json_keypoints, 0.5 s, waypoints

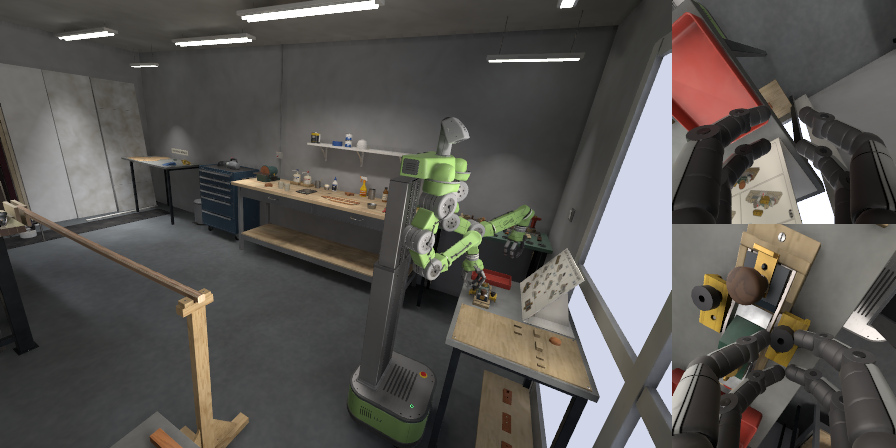R 282 106 52, 22 12 -97, -88 -41 -25, 18, tips 19 -19 147, 18 16 146, -18 8 143, -18 -7 143. L 441 475 135, 0 0 -100, 54 84 0, 26, tips 18 21 146, 18 -21 147, -18 -21 147, -18 21 147. Base. Camera 278 -1432 766, -44 84 -32, 87 49 8
{"right": {"points": [256.2, 91.7, 168.2, 299.0, 114.1, 56.7, 265.4, 98.6, 47.2], "thumb": [18.7, -18.6, 146.6], "index": [18.4, 15.7, 146.0], "middle": [-18.4, 8.2, 143.5], "ring": [-18.4, -7.1, 143.0]}, "left": {"points": [441.4, 475.7, 255.0, 453.4, 494.4, 134.9, 428.6, 456.1, 135.1], "thumb": [18.4, 21.0, 146.3], "index": [18.4, -20.6, 146.7], "middle": [-18.4, -20.6, 146.7], "ring": [-18.4, 20.6, 146.7]}, "base": [0.0, 0.0, 0.000]}

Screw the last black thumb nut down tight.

{"right": {"points": [256.6, 91.2, 167.6, 307.8, 96.4, 58.6, 290.9, 111.1, 53.8], "thumb": [18.9, -10.4, 143.5], "index": [19.4, 6.9, 144.0], "middle": [-18.4, 7.6, 143.3], "ring": [-18.4, -6.7, 142.5]}, "left": {"points": [441.5, 475.8, 255.0, 453.4, 494.6, 134.9, 428.6, 456.4, 135.1], "thumb": [18.4, 21.1, 146.3], "index": [18.4, -21.0, 146.8], "middle": [-18.4, -21.0, 146.8], "ring": [-18.4, 20.9, 146.8]}, "base": [-0.1, 0.0, 0.000]}
